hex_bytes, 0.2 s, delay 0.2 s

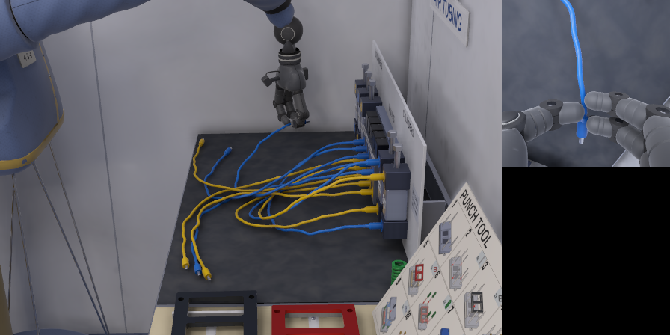R 92 740 1980, 4 100 2, -40 0 92, 1, tips 0 -14 159, 15 7 160, -15 11 160. Base. Camera 821, -1 40 92, 100 3 0

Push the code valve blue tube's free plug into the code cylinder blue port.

6EF81084F81F7FE9E9FFF800800800800800800800800800800800800
